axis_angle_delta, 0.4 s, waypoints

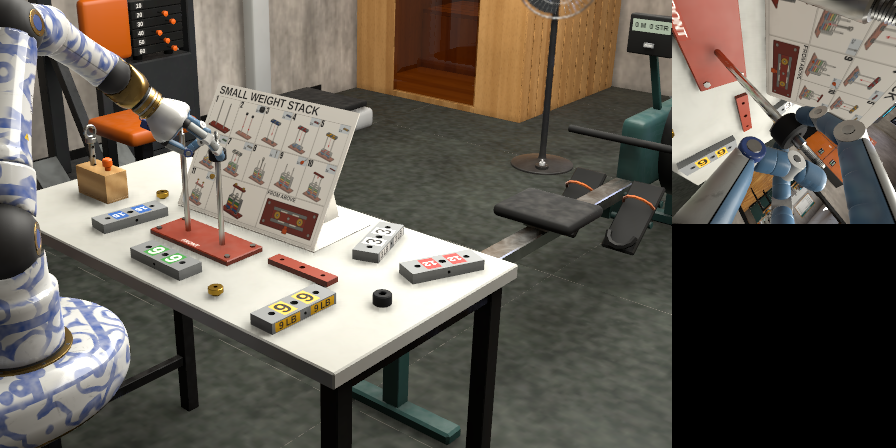R 539 375 210, 70 -17 -69, 67 -16 72, 36, tips 0 28 102, 23 9 149, -23 9 149. Base. Camera -127 -1220 773, 47 79 -39, 86 -51 0

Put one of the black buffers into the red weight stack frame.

position: 0.0 0.0 -12.2; rotation: 0.52 0.32 0.80 0.1; gripper: 2.1; thumb: 0.0 0.0 0.0; index: -1.4 -0.3 -0.4; middle: 1.4 -0.2 -0.4
base: 0.0 0.0 0.0
